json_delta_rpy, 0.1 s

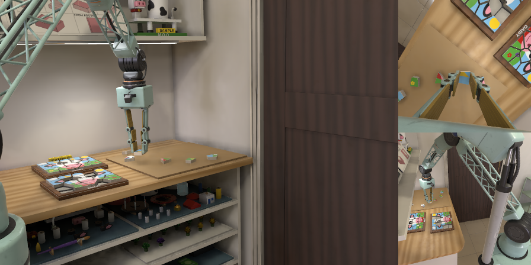R 741 501 77, 3 1 -100, -50 86 -1, 32. Base. Camera -84 -884 425, 62 76 -18, 77 -64 -3

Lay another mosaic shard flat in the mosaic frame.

{"arm": {"position": {"x": -29.2, "y": -2.7, "z": 0.4}, "rotation": {"roll": 0.0, "pitch": 0.0, "yaw": -4.1}, "grip": 0.00}}
